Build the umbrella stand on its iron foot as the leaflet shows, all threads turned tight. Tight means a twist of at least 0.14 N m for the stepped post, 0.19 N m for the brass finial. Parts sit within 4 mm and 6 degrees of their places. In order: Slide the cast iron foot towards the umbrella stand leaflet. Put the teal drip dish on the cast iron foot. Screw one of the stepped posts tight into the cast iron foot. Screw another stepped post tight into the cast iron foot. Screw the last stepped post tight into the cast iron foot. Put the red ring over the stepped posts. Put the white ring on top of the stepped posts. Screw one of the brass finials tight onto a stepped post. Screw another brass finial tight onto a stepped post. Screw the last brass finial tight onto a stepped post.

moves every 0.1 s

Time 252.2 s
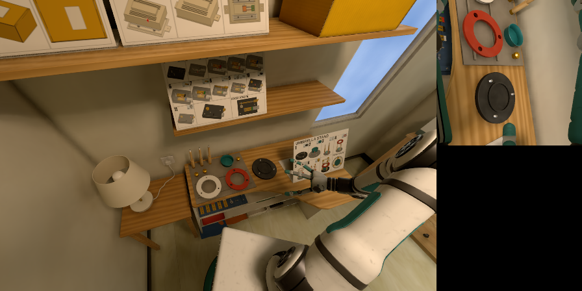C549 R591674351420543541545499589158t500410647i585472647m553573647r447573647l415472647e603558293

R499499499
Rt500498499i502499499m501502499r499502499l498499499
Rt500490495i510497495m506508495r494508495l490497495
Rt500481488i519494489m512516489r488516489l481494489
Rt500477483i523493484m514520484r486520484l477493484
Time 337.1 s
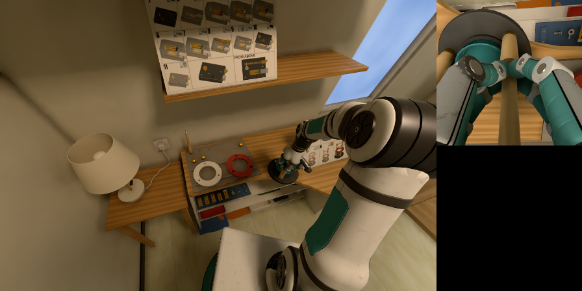C549 R588667364500600500431500573007t500489646i511496646m507510647r494510646l489497647e564538291

R500498499500553500500
R500498499500553500500
R500498499500553500500
R500498499500552501500
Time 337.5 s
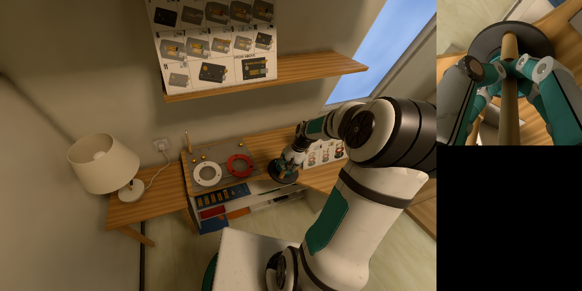C549 R588668364500600500504500600007t500489646i511496646m507510647r494510646l489497647e564538291

R500498499500552501500
R500498499500553500500
R500498499500553500500
R500498499501553500500
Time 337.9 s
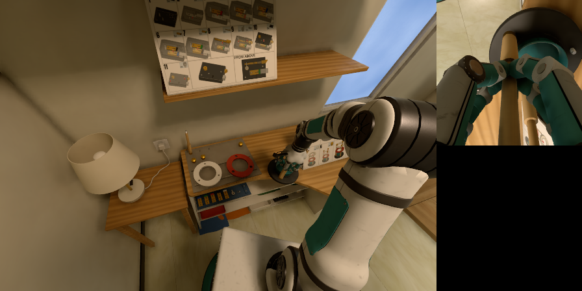C549 R588668364500600500574500567007t500489646i511496646m507510647r494510646l489497647e564538291

R500498499501553500500
R500498499500552500500
R501498499500552500500
R501498499500553500500
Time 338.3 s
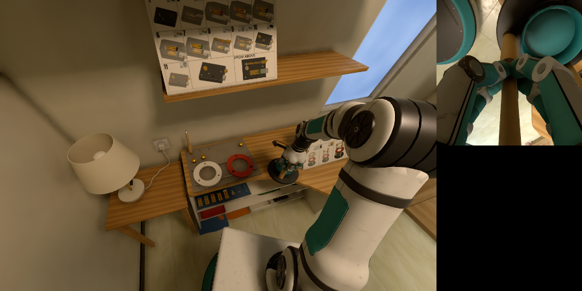C549 R588668364500600500600500494007t500489646i511496646m507510647r494510646l489497647e564538291

R500498499500553500500
R500498499500553500500
R501498499501553500500i463514465r521467464l540511462
R501497499501553500500
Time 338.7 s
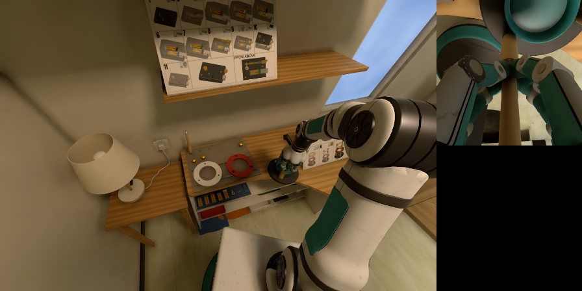C549 R588668364500600500565500424007t500489646i511496646m507510647r494510646l489497647e564538291

R500497499500552500500
R500497499500552500500
R500497498500551500500t500525481i467512471m478470469r519470470l536510469
R500498498500535500500t500511494i484506491m490486490r509486490l517505490
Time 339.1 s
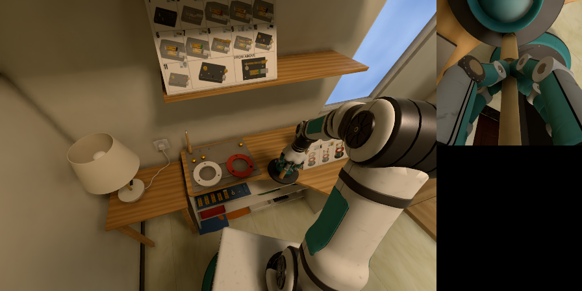C549 R588668364500600500496500400007t500489646i511496646m507510647r494510646l489496647e564538291

Rt500499500i499500500m499500500r500500501l500501500
R500499499500485500500i500500499m500501500r500501500l499500500
R501500499500461500500t500500499i500500499r500500499
R501500499500449500500t500500499i500500499m500500499r500500499l500500499
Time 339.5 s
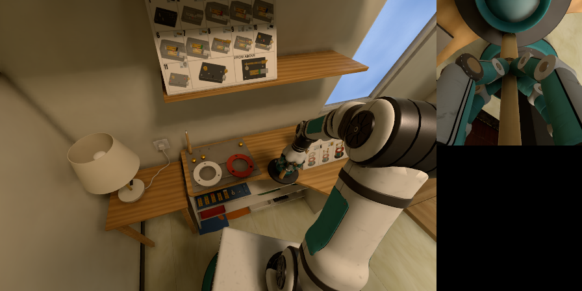C549 R588668364500600500528500404012t500486647i513496647m508512648r492512647l487496648e564538291

R500499499500447500500t500499499i501499499m501501499r499501499l499500499
R500499499500447500500t500495499i505498499m504504499r497505499l494498499
R501499499500448500500t500490499i510497499m507508498r494509499l490497498
R501499499500448500500t500492500i508497500m506507499r495507500l492497499
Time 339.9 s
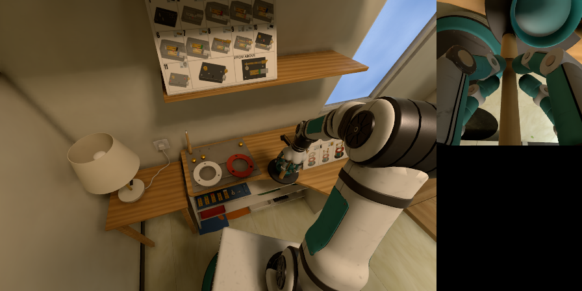C549 R588667364500600500588500453025t500479646i519494646m512517646r488517646l481494646e564538291

R500499498500447500500t500496501i505498501m503504500r497503501l495499500
R500499498500447500500m501501501l499500501
R500500499500448500500i500500501
R501500499500448500500
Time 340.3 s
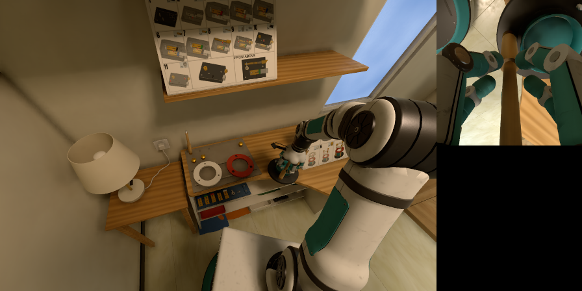C549 R588668364501600500595499530031t500477647i522492647m514519646r486519647l478493647e564538291

R501499499500447500500
R501499499500447500500
R500499499499448500500
R500499499499448500500
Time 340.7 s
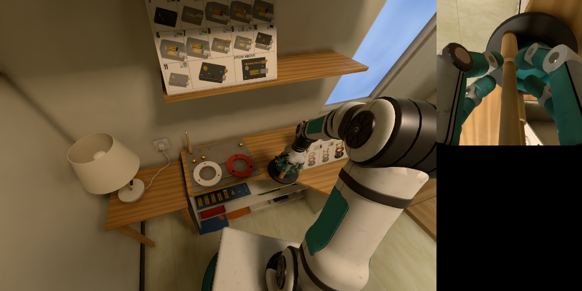C549 R588667364500600500545500589030t500477647i522493647m514519646r486519647l478493647e564538291

R500499499500447500500
R501499499500447500500
R501499499500448500500
R500499499500448500500
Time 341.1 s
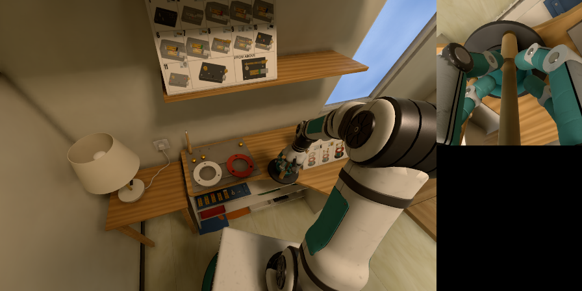C549 R588667364500600500468500595030t500477647i522493647m514519646r486519647l478493647e564538291

R500499499500447500500
R500499499500447500500
R501500499500448500500
R501500499500448500500
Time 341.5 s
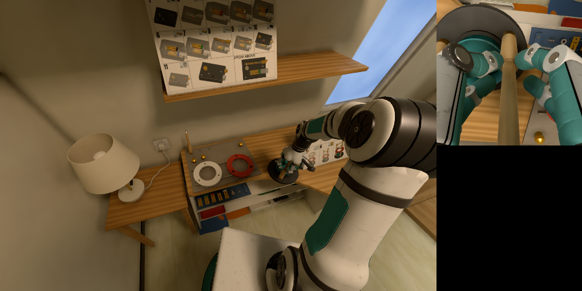C549 R588668364500600500410500544030t500477647i522493647m514519646r486519647l478493647e564538291

R500499499500447500500
R500499499500447500500t500501500i499501500
R500499499500448500500t500504500i496502500m498497500r502497500l504501500
R501499499500448500500t500505500i494502500m497496500r503496500l505501500
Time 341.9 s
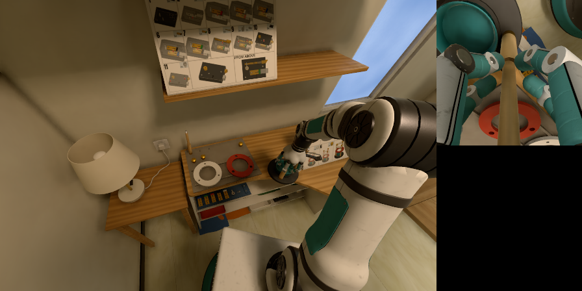C549 R588668364500600500406500467027t500479647i520494647m513518647r487517647l480494647e564538291

R501499499501447500500t500505500i494502500m497496500r503496500l505501500
R501499499501447500500t500505500i494502500m497496500r503496500l505502500
R500499498500458500500t500505500i494502499m497496500r503496500l505502500
R500499498500478500500t500505500i494502499m497496500r503495500l505502500
